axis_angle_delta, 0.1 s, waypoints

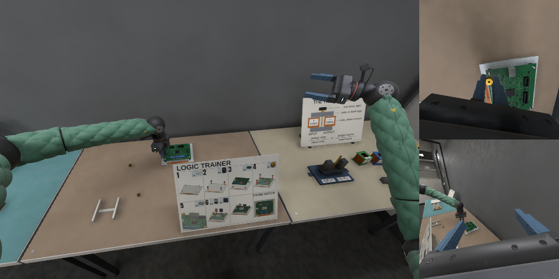R 793 -369 477, 46 89 -7, 87 -43 23, 110. L 776 282 68, 0 0 -100, 98 -20 0, 15. Base. Camera 147 2 767, 74 3 -67, 4 -100 0

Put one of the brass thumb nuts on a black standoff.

right position: 0.0 0.0 0.0; rotation: -0.56 -0.81 -0.19 0.1
left position: 0.1 0.2 -1.4; rotation: -0.06 0.70 -0.72 0.3; gripper: 0.0
base: 0.0 0.0 0.0
